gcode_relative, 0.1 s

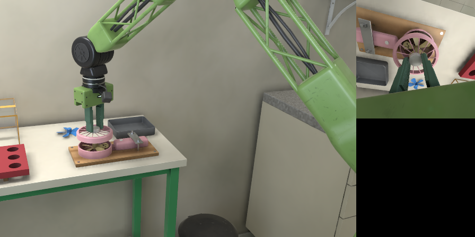R 909 125 900, 0 0 -100, 0 100 0, 28. Camera 47 851 1369, 57 -75 -35, -78 -62 5

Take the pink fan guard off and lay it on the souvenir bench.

G91 G1 X15.8 Y-15.4 Z2.3 A0.0 B0.0 C0.0 S0.0
